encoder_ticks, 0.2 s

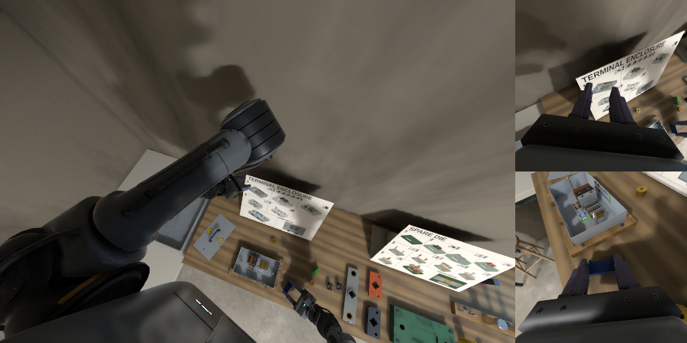R joints 20 43 -109 68 11 27 -157, 166 -179 21, 7 78 -63, 100 -9 0, 45. L joints 97 -19 147 129 73 -58 -49, 396 231 337, 61 -25 -75, -36 -93 1, 32. Torso joints 757. Base. Camera 210 35 1018, 35 24 -90, 57 -82 0
2277,2534,807,2816,2177,2350,258,45,3155,1837,3717,3512,2883,1391,1485,32,757,0,0,2048

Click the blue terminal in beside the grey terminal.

2278,2536,807,2820,2177,2349,258,35,3155,1837,3717,3512,2883,1391,1485,32,757,0,0,2048
